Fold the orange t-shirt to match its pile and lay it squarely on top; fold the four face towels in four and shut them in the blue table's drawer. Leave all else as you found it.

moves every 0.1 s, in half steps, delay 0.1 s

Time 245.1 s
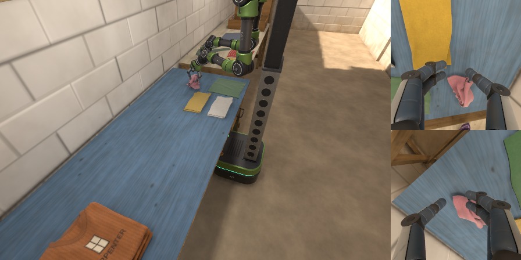C542 R520692711486599505561512422036t500473645i512526647m488526646e611629649 L498690624484598507409482538036t500527646i512474647m488474647e571629543

R533500481 L514560593496500485500
R533500481 L513560595494500487500
R531500483 L513560595494500487500
R531500483 L513558595496500487500
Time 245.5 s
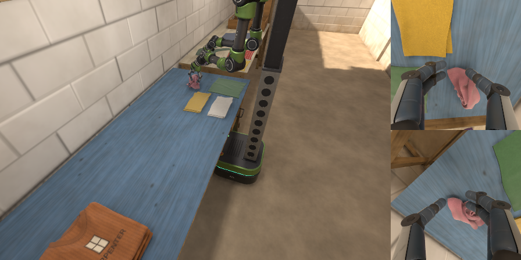C542 R526692707487599505560512421036t500473645i512526647m488526646e617629646 L500700641492600503408491538036t500527646i512474647m488474647e562628559

R531500483 L514558593496500485500
R531500483 L513554587496500487500
R522502487 L508538562497500491500
R511502492 L505520531499500496500
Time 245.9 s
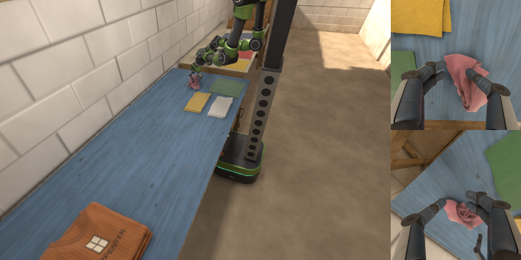C542 R531691705487599505560512421036t500473645i512526647m488526646e621628643 L502710656499600500408499538036t500527646i512474647m488474647e554624576

L503506507
hold
hold
hold
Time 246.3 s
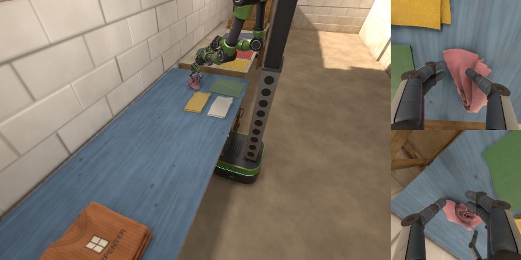C542 R531691704487599505560512421036t500473645i512526647m488526646e622628643 L502710657500600500408500538036t500527646i512474647m488474647e554623578

hold
L500518500
L498534498
L498546498
